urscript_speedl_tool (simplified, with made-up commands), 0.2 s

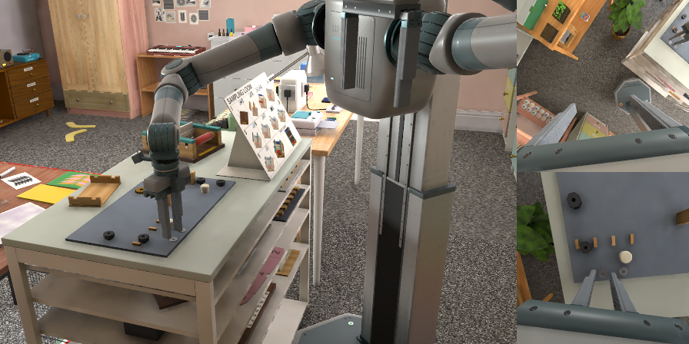R -241 661 1215, 0 100 0, 54 0 84, 34. L 184 203 837, -1 100 0, -45 0 89, 128. Base. Camera 698, -1 38 92, 100 2 0

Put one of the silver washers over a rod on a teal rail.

right: speedl(in_tool([0.001, 0.002, 0.038, 0.00, 0.00, 0.00]), a=5)
right: rq_move(188)
left: speedl(in_tool([0.000, 0.000, 0.000, 0.00, 0.00, 0.00]), a=5)
left: rq_move(0)
set_base([0.000, 0.000, 0.00])
